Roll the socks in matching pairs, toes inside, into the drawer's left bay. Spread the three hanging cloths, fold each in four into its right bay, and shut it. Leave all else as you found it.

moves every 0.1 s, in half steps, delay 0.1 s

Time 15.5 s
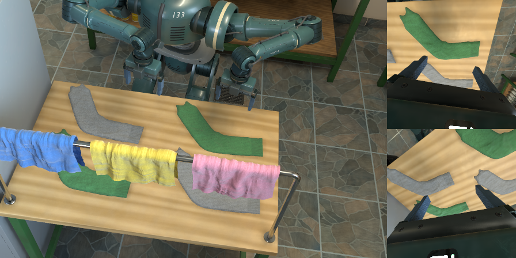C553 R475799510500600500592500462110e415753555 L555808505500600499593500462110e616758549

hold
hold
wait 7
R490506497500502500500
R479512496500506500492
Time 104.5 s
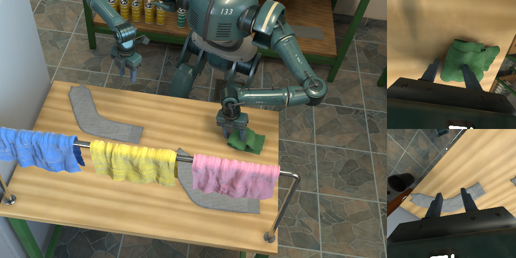C553 R457820542500600500580500440044e420770607 L563857502523597491591476465055e624797514

hold
hold
L500504500501500502497
L502504499500500500500
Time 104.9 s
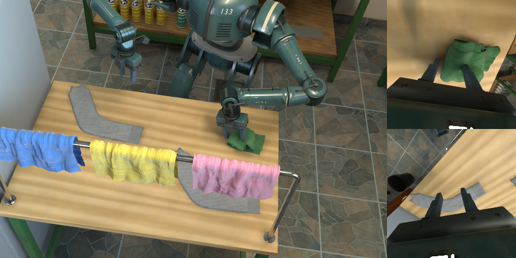C553 R457820542500600500580500440044e420770607 L563858502523597491591476465054e624798514

L505502497498500496497
L505502497497500495500
L505502497498500496497
L507502496498500496500
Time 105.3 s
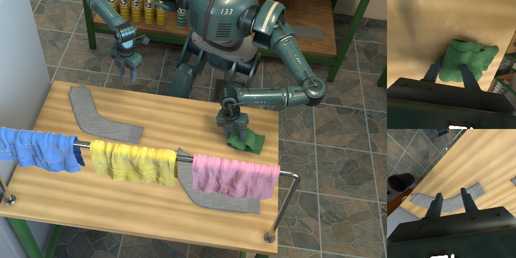C553 R457820542500600500580500440044e420770607 L564858502525596490590473466047e624798514

L507502496497500495497
L507502496498500492500
L507502496498500492497
L509502495496500493500
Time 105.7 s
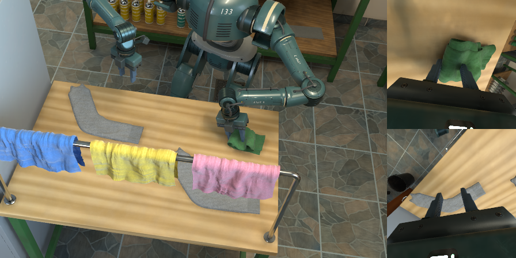C553 R457820542500600500580500440044e420770607 L565857502530595489589468466041e623798513

L507502496496500493497
L508502498498500492500
L507500496498500492497
L507502496495500491500
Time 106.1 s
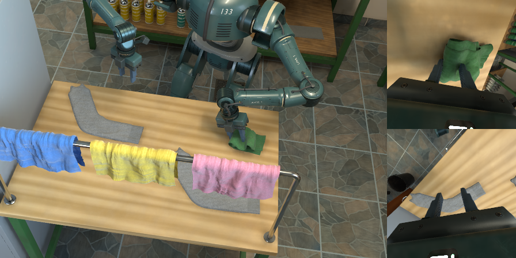C553 R457820542500600500580500440044e420770607 L566857501535593487587463466035e621798513

L507502496495500491497
L508502498497500490500
L505500497497500490497
L505500497495500491500
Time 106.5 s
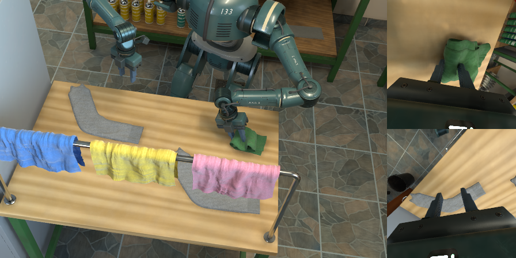C553 R457820542500600500580500440044e420770607 L567857501540590485584457467030e619798512

L505500497495500491497
L504502498
L502502499499500498497
hold
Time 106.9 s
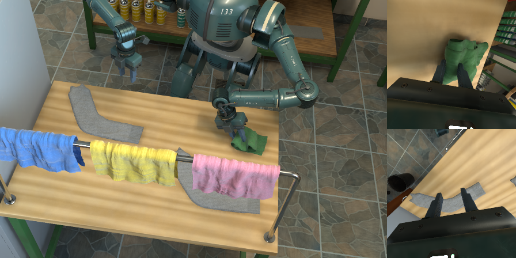C553 R457820542500600500580500440044e420770607 L568857500545588483582452468025e617798511

L500502500500500500497
hold
L500502500500500500497
hold
